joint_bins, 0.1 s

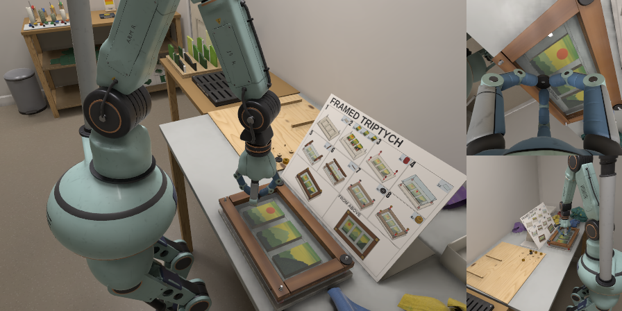R joints 39 15 137 14 23 13, 238 -210 899, 0 0 -100, 42 -91 0, 20, tips 0 -20 132, 15 9 132, -15 8 132. Torso joints 275. Base. Camera -69 -740 1478, 34 73 -59, 91 -42 -1

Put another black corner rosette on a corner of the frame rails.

141 132 122 129 131 114 10 128 128 128 128 128 128 128 128 128 128 128 128 128
